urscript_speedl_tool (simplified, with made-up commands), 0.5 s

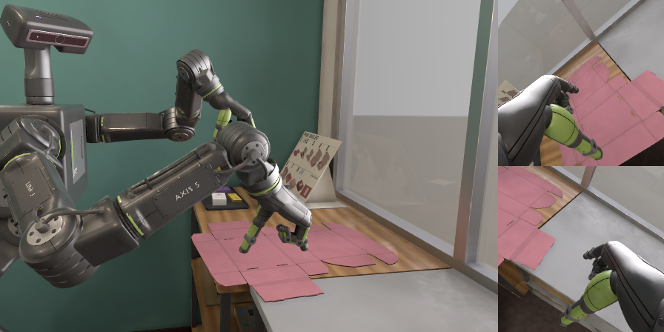R 54 273 720, -17 96 22, 94 9 34, 72, tips 15 -12 123, 16 105 124, 6 44 74, -10 40 66, -21 39 60. L -30 136 1051, 0 100 0, -98 0 -20, 72, tips 15 12 123, 16 -105 124, 7 -44 74, -10 -40 66, -21 -39 60. Base. Camera 444, 0 17 98, 100 -2 0

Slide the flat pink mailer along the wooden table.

right: speedl(in_tool([0.123, 0.144, 0.106, 0.08, -0.17, -0.22]), a=5)
right: rq_move(64)
right: set_thumb([0.000, 0.000, 0.000])
right: set_index([0.000, 0.000, 0.000])
right: set_middle([0.000, 0.000, 0.000])
right: set_ring([0.000, 0.000, 0.000])
right: set_little([0.000, 0.000, 0.000])
left: speedl(in_tool([0.000, 0.000, 0.000, 0.00, 0.00, 0.00]), a=5)
left: rq_move(65)
left: set_thumb([0.000, 0.000, 0.000])
left: set_index([0.000, 0.000, 0.000])
left: set_middle([0.000, 0.000, 0.000])
left: set_ring([0.000, 0.000, 0.000])
left: set_little([0.000, 0.000, 0.000])
set_base([0.000, 0.000, 0.000])
